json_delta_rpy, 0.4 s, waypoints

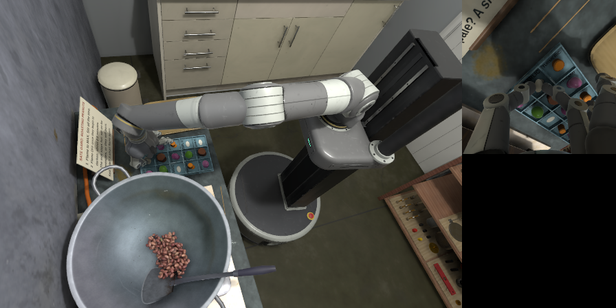R 729 15 27, -6 -7 -100, -61 -79 9, 10, tips 0 -18 176, 30 111 168, 0 15 178, -30 111 167. Base. Camera 615 505 950, -21 -47 -86, -98 11 18

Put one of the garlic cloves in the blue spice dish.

{"arm": {"position": {"x": 0.2, "y": -1.1, "z": -4.5}, "rotation": {"roll": 0.2, "pitch": -0.5, "yaw": -0.2}, "grip": 0.00, "thumb": {"thumb_x": 0.0, "thumb_y": 3.4, "thumb_z": -1.0}, "index": {"index_x": 0.0, "index_y": -0.1, "index_z": 0.1}, "middle": {"middle_x": 0.0, "middle_y": -5.3, "middle_z": -1.7}, "ring": {"ring_x": 0.0, "ring_y": 0.5, "ring_z": -0.4}}}
